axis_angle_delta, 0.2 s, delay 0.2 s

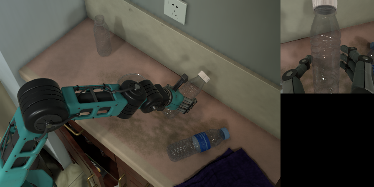R 278 -579 1098, 40 -58 -71, -83 -56 -2, 56, tips 0 -38 122, 19 33 123, 0 33 123, -19 31 123. Camera -350 -408 2071, 56 -2 -83, -7 -100 -2

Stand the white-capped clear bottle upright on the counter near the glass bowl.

position: 4.4 2.4 1.7; rotation: -0.71 -0.58 0.39 16.7; gripper: 4.2; thumb: 0.0 0.5 0.0; index: 0.0 -0.3 0.0; middle: 0.0 -0.2 0.0; ring: 0.0 -0.4 0.0
